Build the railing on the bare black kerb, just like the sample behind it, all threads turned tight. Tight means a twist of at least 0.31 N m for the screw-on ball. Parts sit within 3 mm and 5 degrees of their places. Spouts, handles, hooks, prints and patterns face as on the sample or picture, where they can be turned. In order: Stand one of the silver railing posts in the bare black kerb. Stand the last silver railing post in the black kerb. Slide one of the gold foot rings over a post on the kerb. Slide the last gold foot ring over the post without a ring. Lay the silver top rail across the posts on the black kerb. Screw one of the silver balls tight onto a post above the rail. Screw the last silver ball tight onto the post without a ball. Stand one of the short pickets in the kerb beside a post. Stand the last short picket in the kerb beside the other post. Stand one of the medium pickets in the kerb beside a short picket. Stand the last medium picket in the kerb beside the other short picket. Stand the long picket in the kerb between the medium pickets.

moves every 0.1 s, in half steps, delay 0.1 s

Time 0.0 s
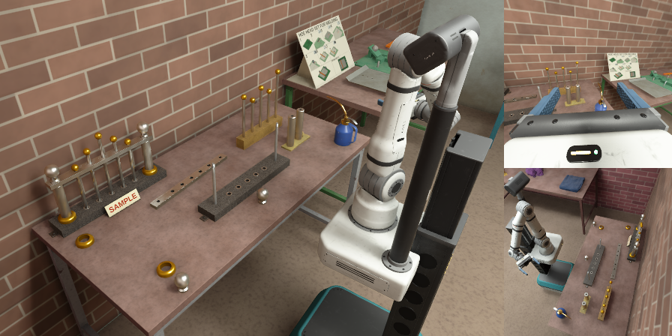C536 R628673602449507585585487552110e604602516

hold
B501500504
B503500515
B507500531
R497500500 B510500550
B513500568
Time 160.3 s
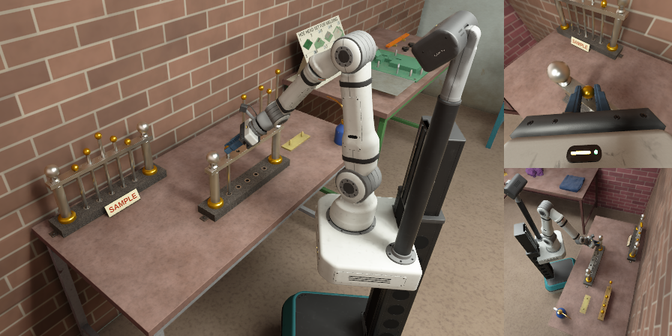C536 R479712570424565500500500600023e569604528

R500512500
R500512500
R500512500
R500512500
R500510500
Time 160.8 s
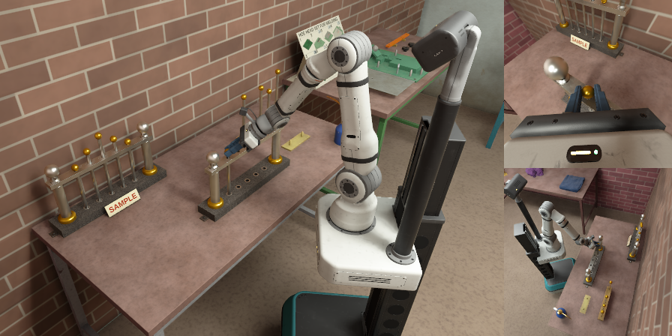C536 R479715570424565500500500600023e567605530

R500510500
R500510500
R500510500
R500506500
hold
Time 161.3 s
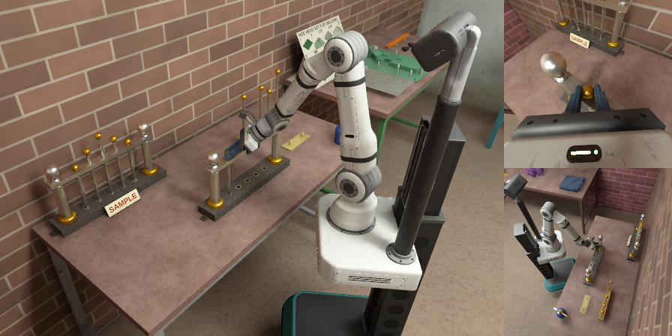C536 R479718570424565500500500600023e565606532

hold
R500500500500500500511
hold
hold
hold
hold
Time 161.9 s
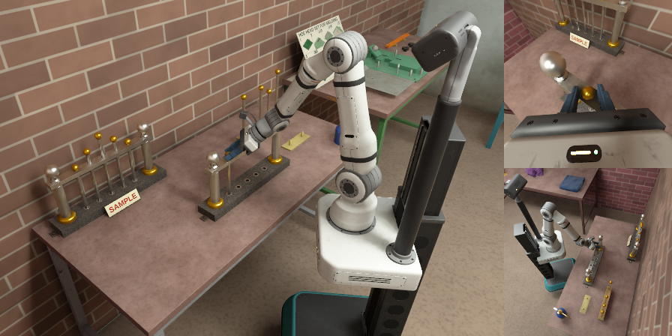C536 R478718570424565500500500600034e564606533

hold
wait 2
R504488499500502500503
R510474503
R525454511501506502500
R540440528500510500500
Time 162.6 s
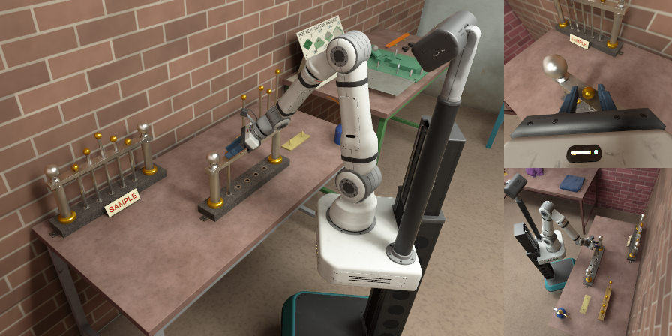C536 R480715570424564501501500600037e567605531

R548434554500514500500
R550440580500516500500
R544456599500518500500
R538470608500516500500
R533480612500516500500
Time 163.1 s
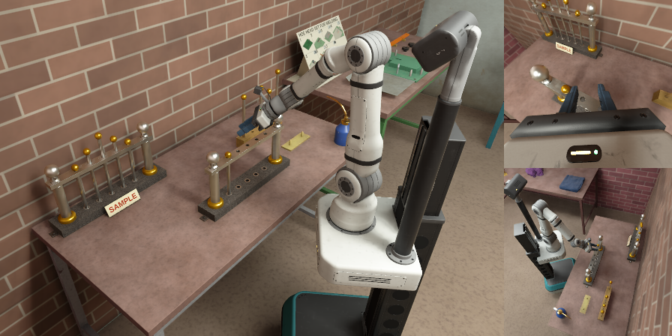C536 R491701588424564511515500599037e577603524

R531486616500516500500
R529488617500518500500
R529490617500518500500
R528490615500518500500
R528490615500516500500
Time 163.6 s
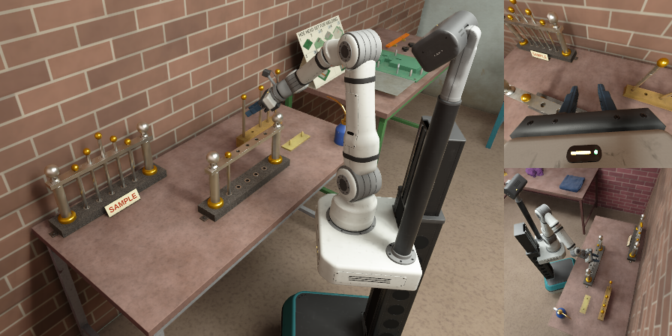C536 R499697617426564521528501596037e575605536

R528488615502516499500
R529488617502518499500
R531488616501518502500
R531488616501518502500
R530490614500516500500
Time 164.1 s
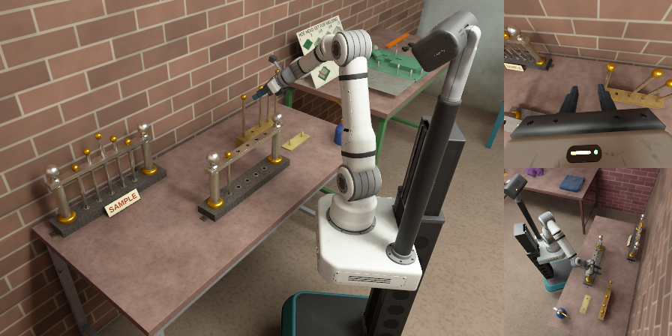C536 R507694647430564532542501591037e573610551

R527488613500516500500
R528488615502516499500
R531490616502518499500
R531494616501518502500
R530500614501518502500
